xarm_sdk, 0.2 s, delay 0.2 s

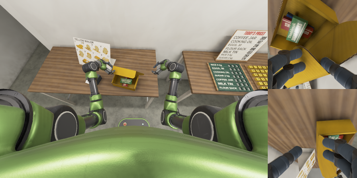R 594 -189 229, 21 56 -80, -97 23 -10, 34, tips 0 -26 146, 12 25 146, -12 25 147. L 595 196 230, 21 -56 -80, 97 22 10, 27, tips 0 22 144, 12 -25 146, -12 -18 145. Base. Head 0 66. Camera 94 0 910, 40 0 -91, 0 -100 0
right.set_servo_cartesian([594.3, -188.5, 229.2, -172.9, 35.9, -99.2])
right.set_gripper_position(230)
right.move_thumb(0.0, -26.1, 145.6)
right.move_index(11.5, 25.3, 146.3)
right.move_middle(-11.5, 24.9, 146.8)
left.set_servo_cartesian([594.9, 196.4, 229.6, 173.1, 36.1, 98.7])
left.set_gripper_position(182)
left.move_thumb(0.0, 22.3, 144.2)
left.move_index(11.5, -25.3, 146.1)
left.move_middle(-11.5, -18.1, 144.7)
base.move(0.0, 0.0, 0.0)
head.move(0.0, 66.0)

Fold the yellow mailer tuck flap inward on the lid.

right.set_servo_cartesian([592.9, -188.4, 229.6, -173.0, 36.0, -99.3])
right.set_gripper_position(231)
right.move_thumb(0.0, -26.2, 145.6)
right.move_index(11.5, 25.4, 146.2)
right.move_middle(-11.5, 24.7, 146.1)
left.set_servo_cartesian([593.9, 196.5, 229.9, 172.7, 36.2, 98.4])
left.set_gripper_position(193)
left.move_thumb(0.0, 23.5, 144.1)
left.move_index(11.5, -22.4, 146.5)
left.move_middle(-11.5, -22.6, 146.5)
base.move(-0.1, -0.1, 0.0)
